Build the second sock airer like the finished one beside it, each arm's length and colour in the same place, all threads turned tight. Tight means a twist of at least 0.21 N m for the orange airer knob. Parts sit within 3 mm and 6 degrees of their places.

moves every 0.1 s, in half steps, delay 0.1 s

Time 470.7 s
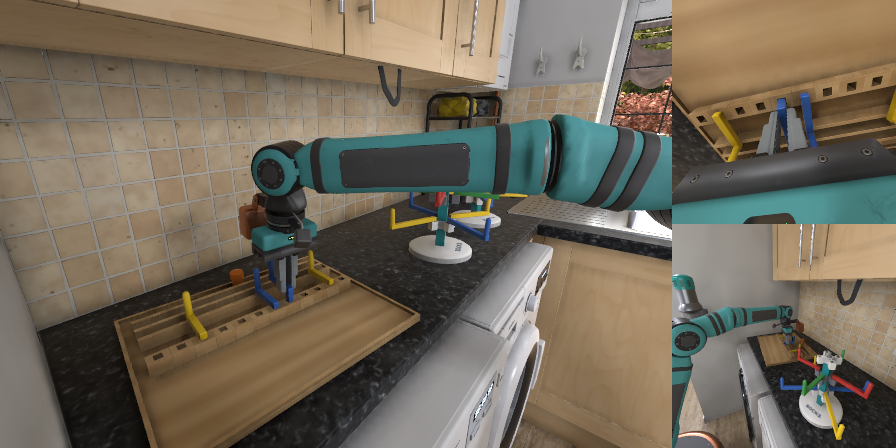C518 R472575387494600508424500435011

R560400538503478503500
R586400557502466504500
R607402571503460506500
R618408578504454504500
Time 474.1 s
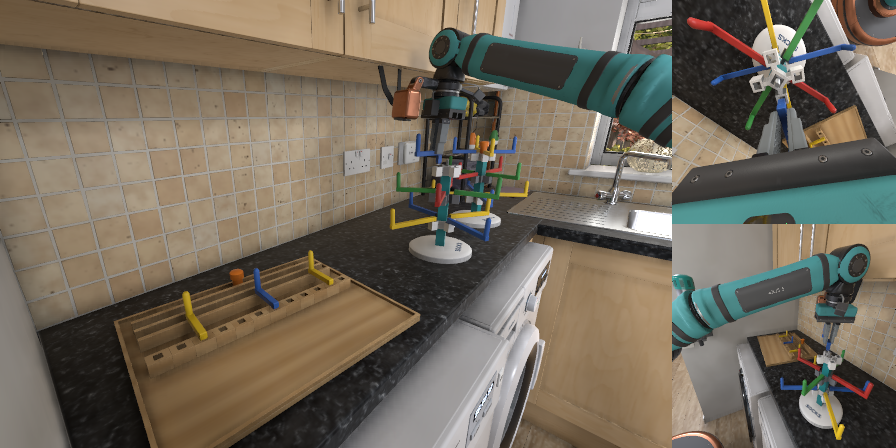C518 R559521457491599496535500406011

R503496499
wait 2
R501502498
R499508497500502500500
R499518497
R499524497
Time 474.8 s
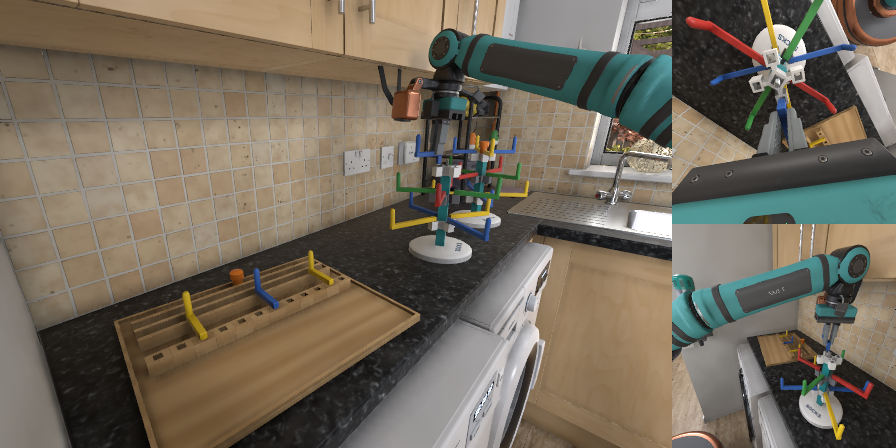C518 R559522457491599496535500406011

R501526498
R501528498
R503522499
R503518499
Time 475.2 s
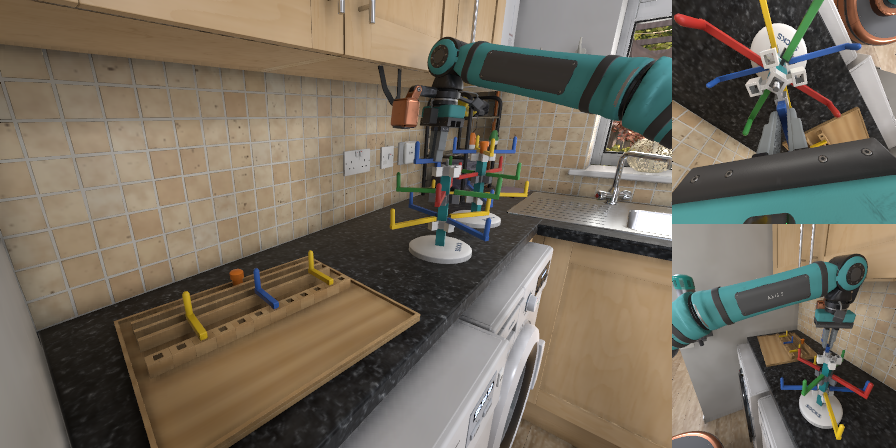C518 R559526457491600496534500406011

hold
hold
hold
hold
hold
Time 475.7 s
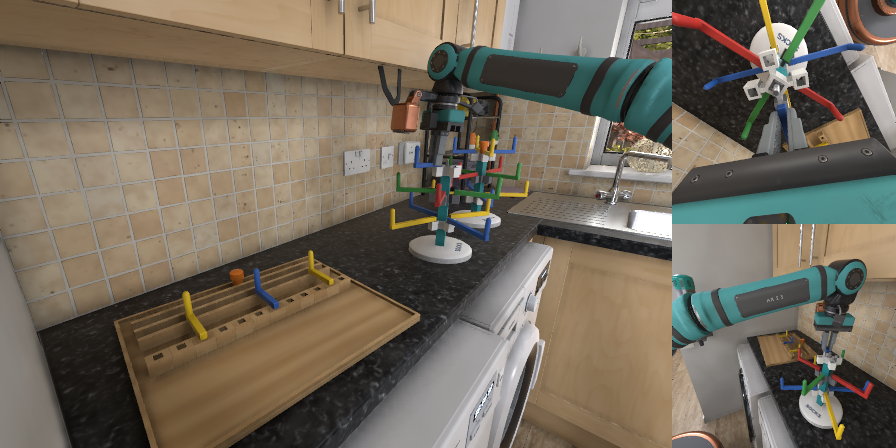C518 R559529457491599496534500406011

hold
R501498498
hold
hold
R501498498500500500511
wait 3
R503492497
R503480497
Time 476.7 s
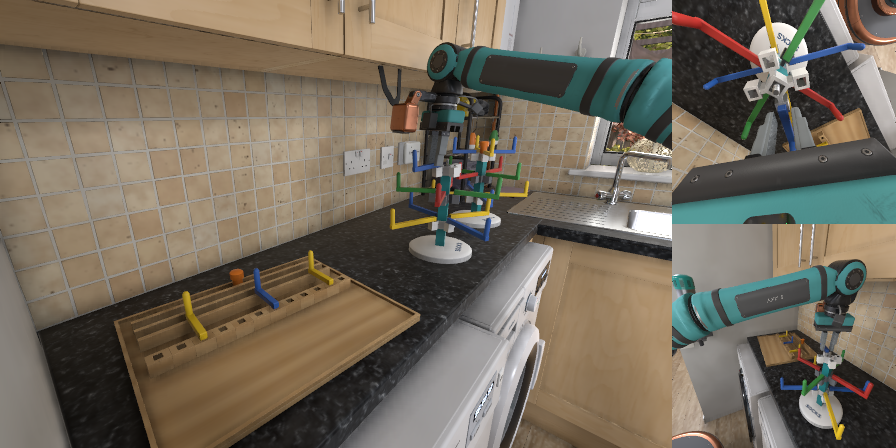C518 R559529457491600496534500406022

R502462494
R502444490502504501500
R500440477503510499500
R498452452501520496500
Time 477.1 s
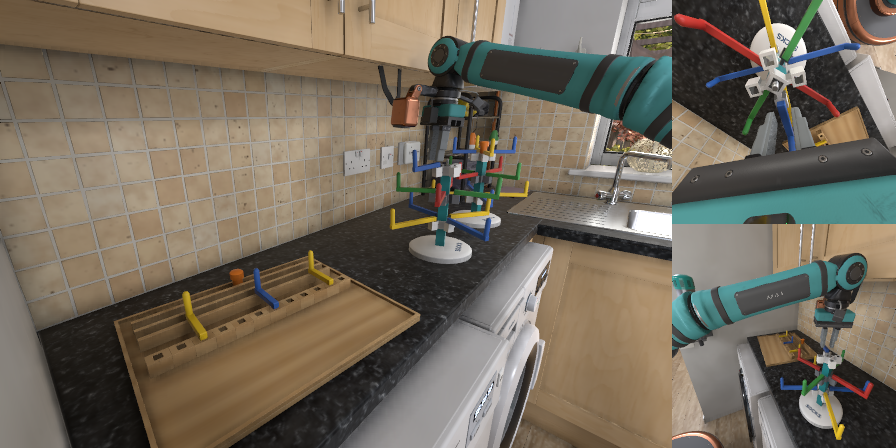C518 R559524457491600496534500406022

R483478426502532494500
R463508400501544492500
R439534390500554492500
R413554388502560492500
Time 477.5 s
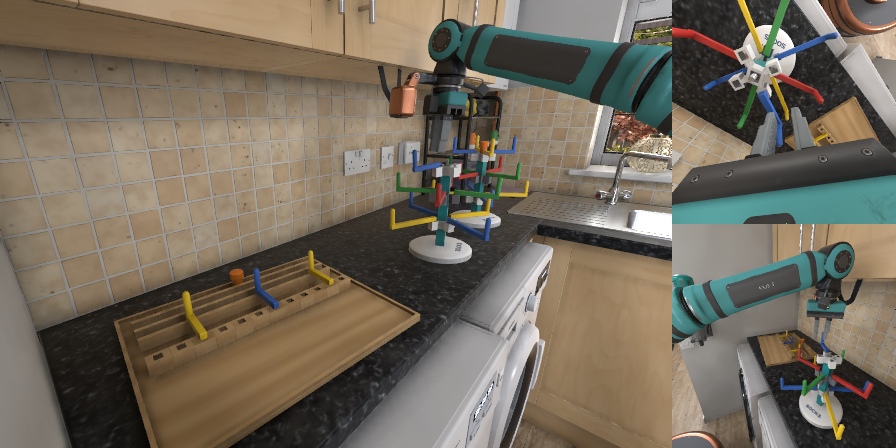C518 R557520448493600498520500402022

R392568397501562494500
R380576406500560496500
R373580415500558498500
R370582421500558498500
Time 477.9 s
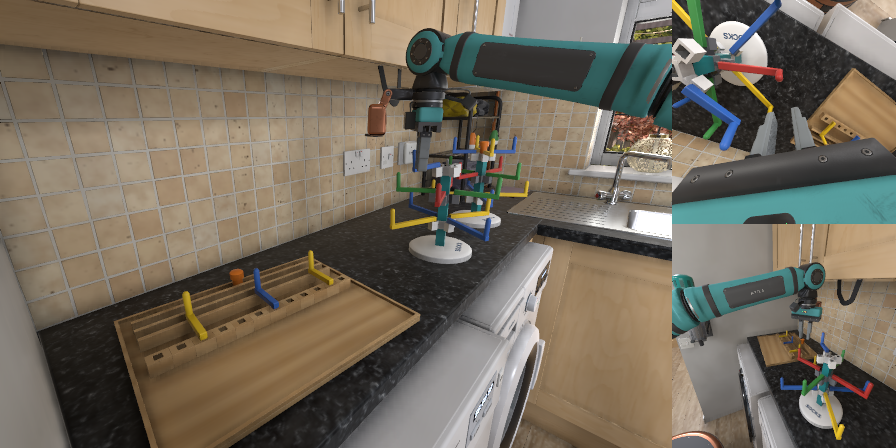C518 R542529431497600501488500401022

R368582422498556498500
R369584425498556501500
R369586427498554501500
R371590429498554501500
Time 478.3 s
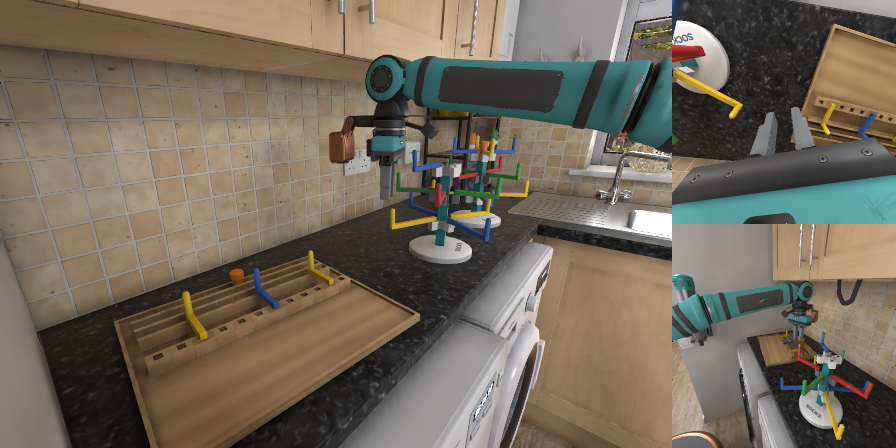C518 R521542419499600501459500409022

R376594431497552499500
R381600437499550498500
R398604444500542500500
R421608457500532500500
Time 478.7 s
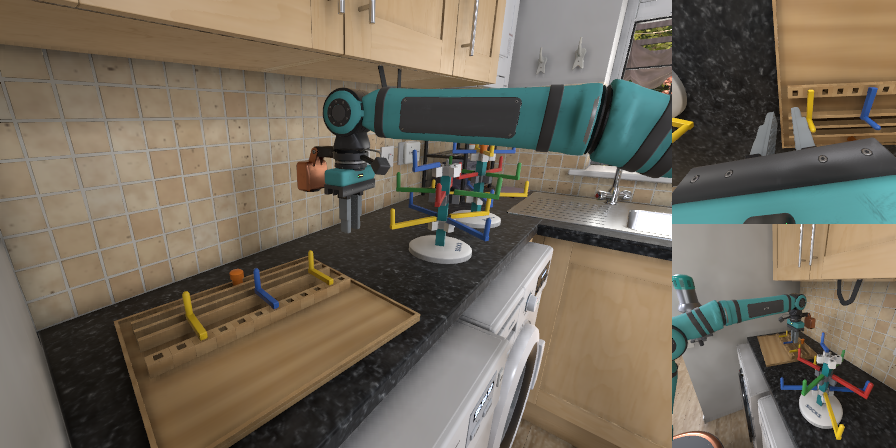C518 R501557409500600500435500424022

R449602471499522501500
R474592484
R491574492
R500552497
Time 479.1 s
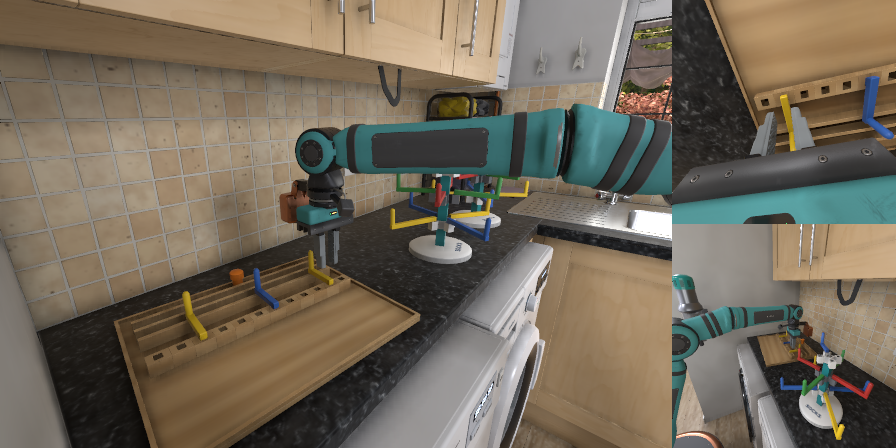C518 R490574403501600500424500435022

R501532498
R503516500
hold
hold
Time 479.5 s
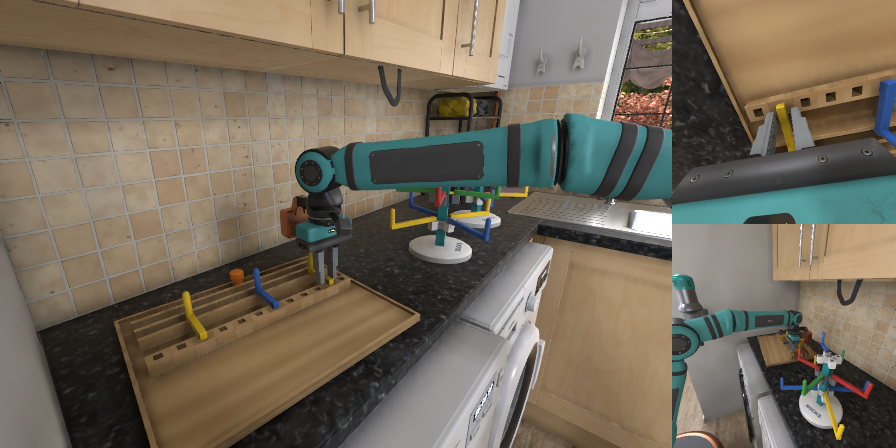C518 R490581403500600500424500435022

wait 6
R503496500
hold
hold
R503496500500500500493
hold
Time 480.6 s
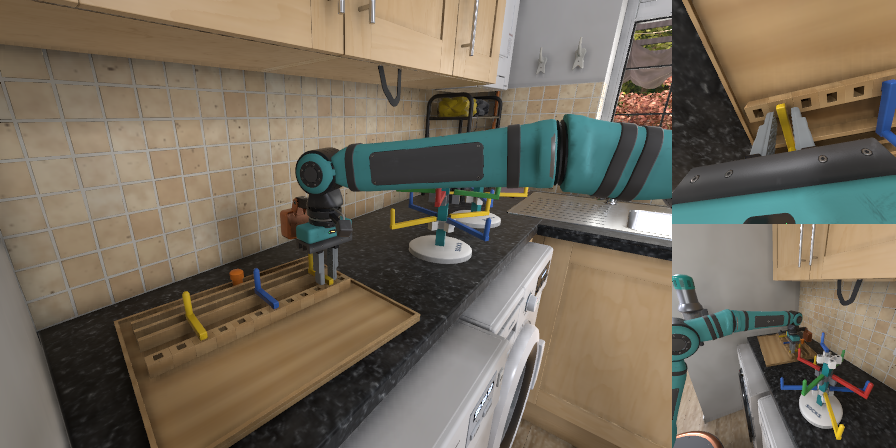C518 R490581403500600500424500435022

hold
hold
R503496500502500501485
hold
hold
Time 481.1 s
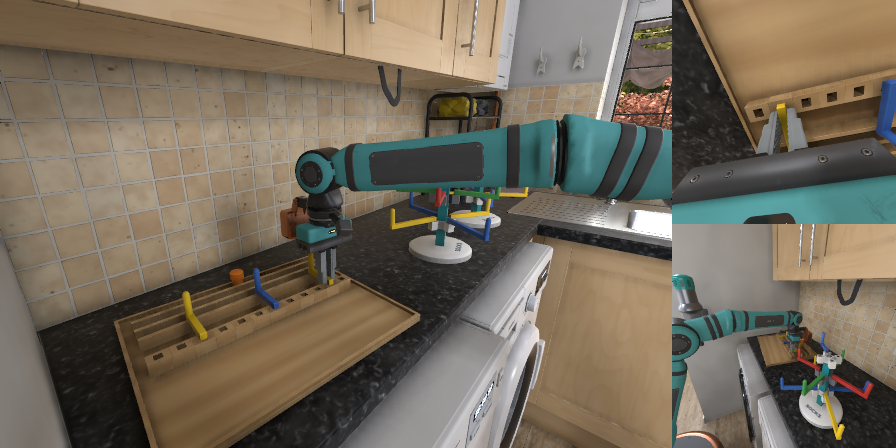C518 R490581403500600500424500435011

R504496498500500500500
R504490498
R504478498
R503456500
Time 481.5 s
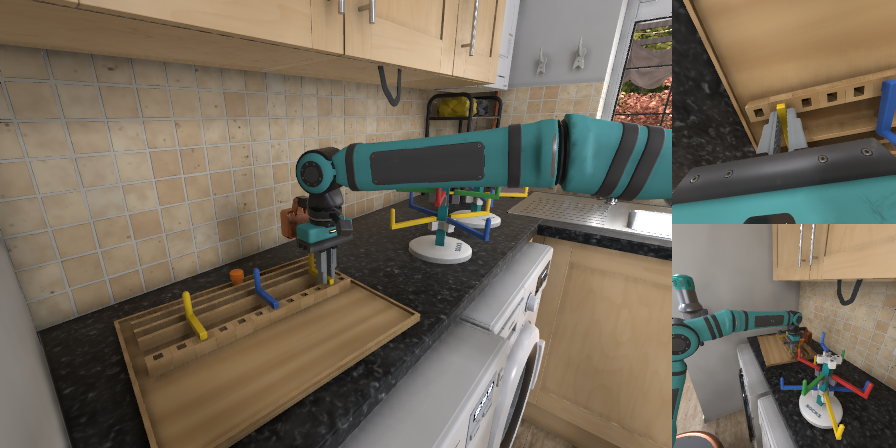C518 R490581403500600500424500435011

R506430500
R520406504500502500500
R543388511500508500500
R575380519500514500500
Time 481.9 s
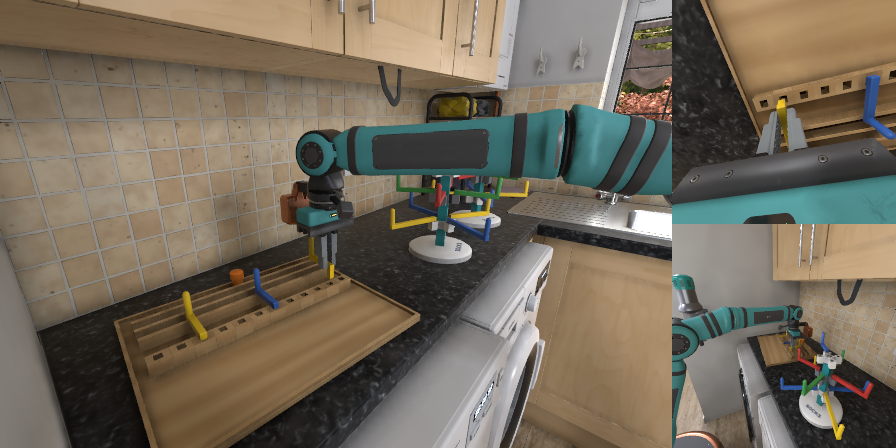C518 R491571404500600500423500436011

R603378526502520501500
R626384531502524501500
R639388532502528501500
R646396532502532501500
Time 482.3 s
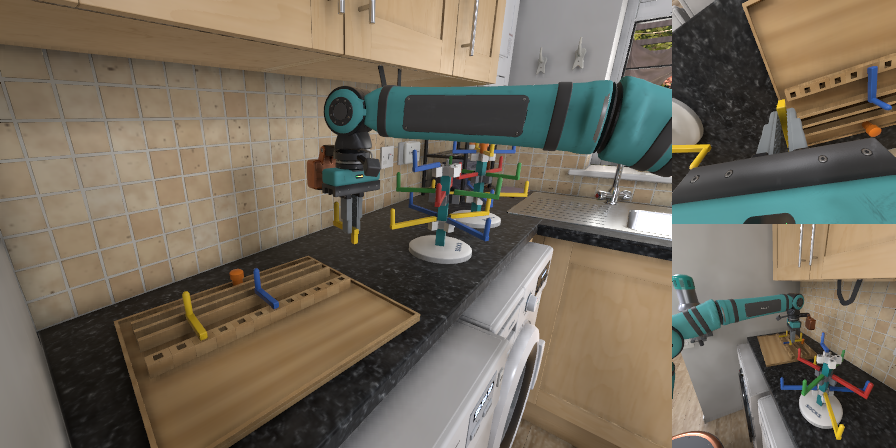C518 R506553408499600500417500444011

R650400530503536499500
R651402531503538499500
R652402532503542499500
R650404542503542499500
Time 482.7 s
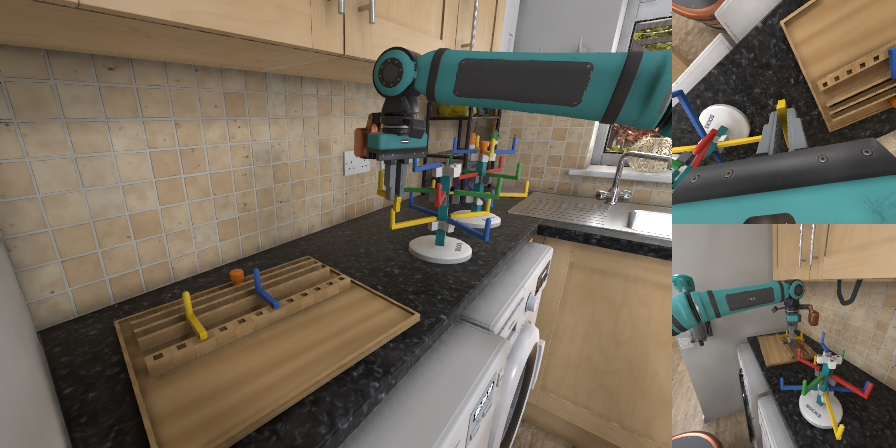C518 R529537413499600502408499461011

R645408552503540499500
R633420570501532498500
R616436593499522498500
R593454619
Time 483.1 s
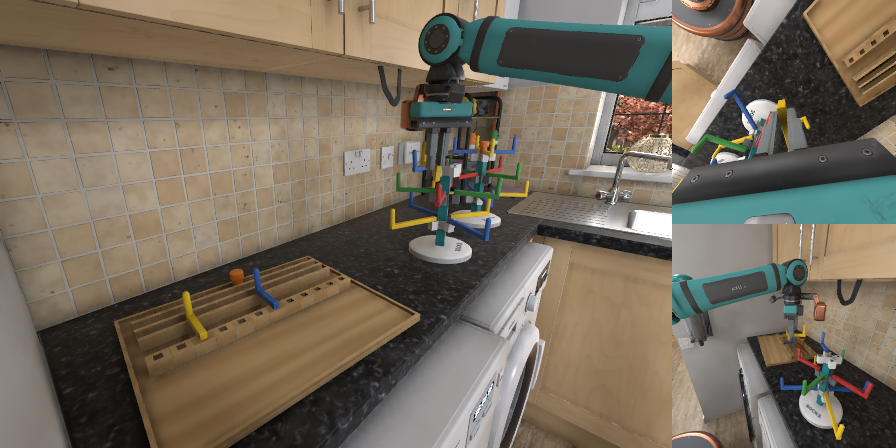C518 R551524421499600502402500480011

R573472644496498499500
R552484657496488499500
R538494659496482499500
R527498646498480498500
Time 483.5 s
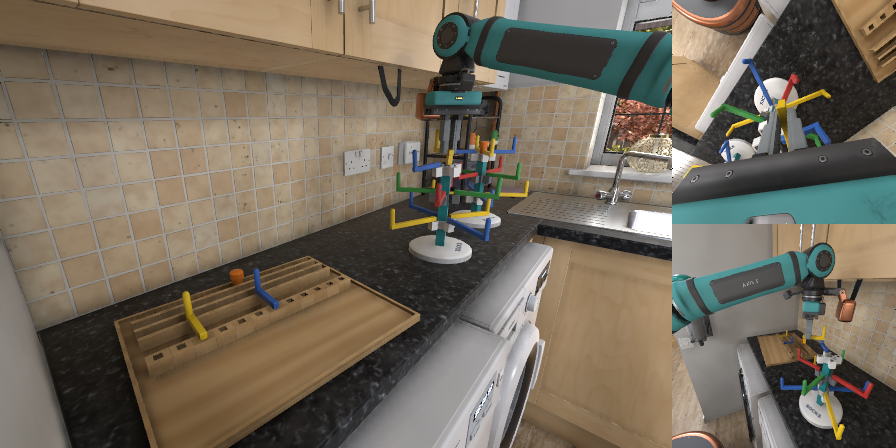C518 R562519443499600500402499480011

R520498627500480498500
R515498609502480499500
R510500592502482501500
R508504569502486501500
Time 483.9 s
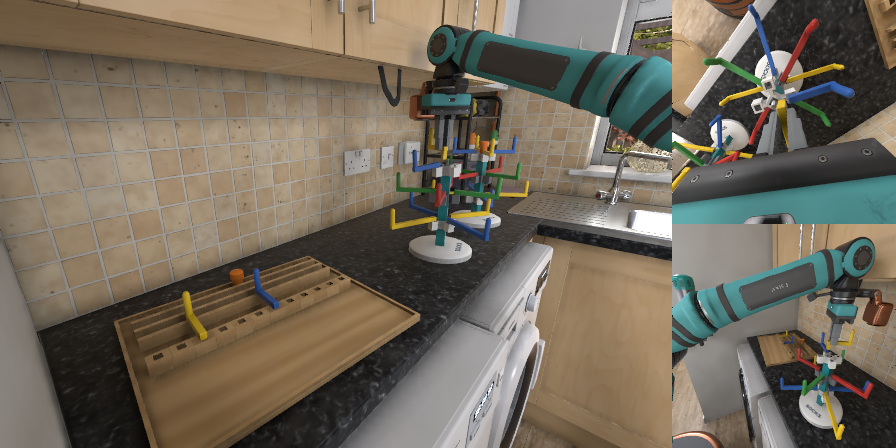C518 R564519463500600500405500470011

R505512542
R504512518500496500500
R502508505
hold
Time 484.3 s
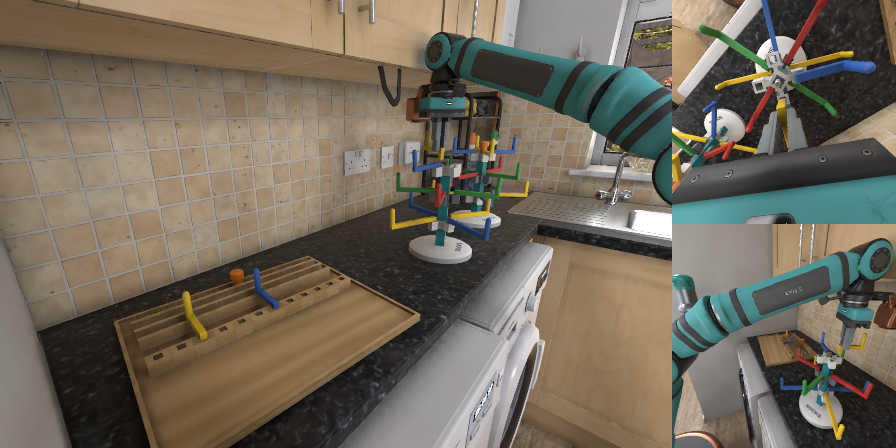C518 R565521470500600500406500465011

hold
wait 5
R501498496
hold
hold
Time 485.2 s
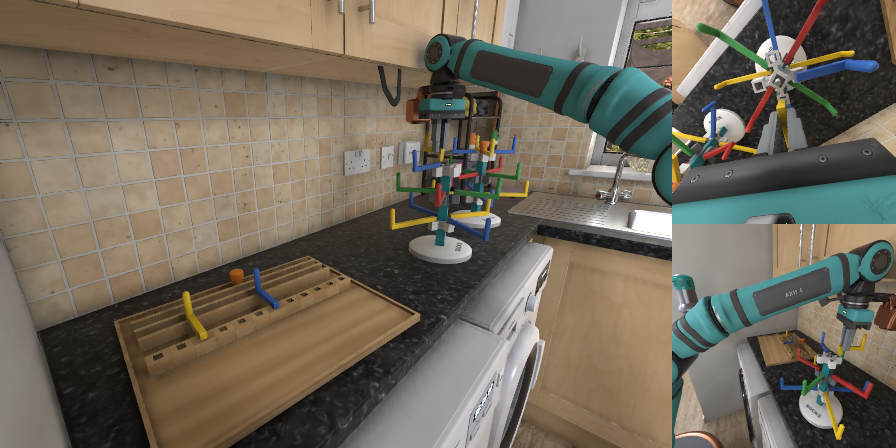C518 R565521470500600500406500465011

R501498498
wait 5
R501502498
R499508497502500501500
R499516497
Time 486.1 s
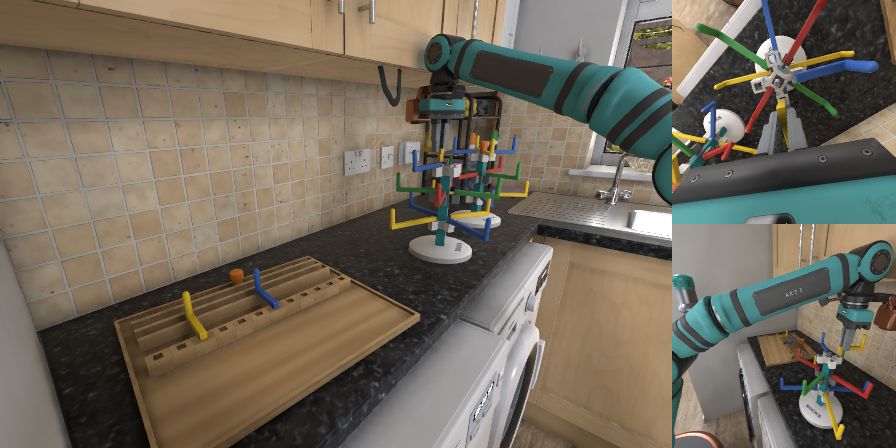C518 R565522470500600500406500465011

R500524496
R501526496
R501528496
R503522499
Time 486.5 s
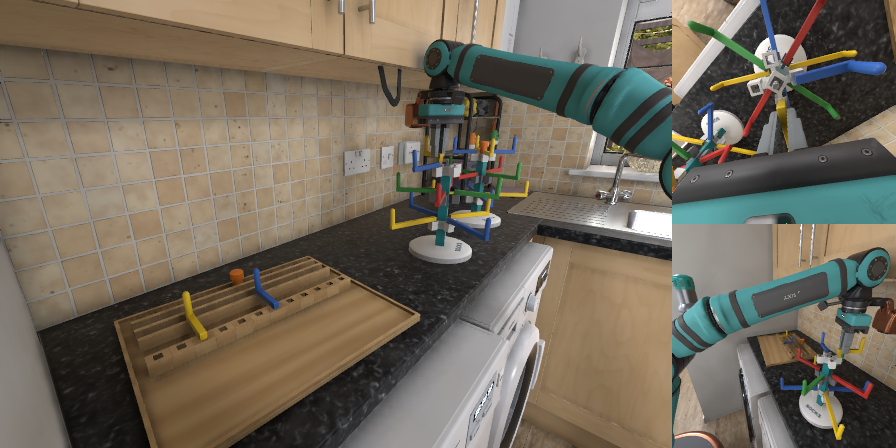C518 R565525470500600500406500465011

R501518498
hold
R501504498
hold
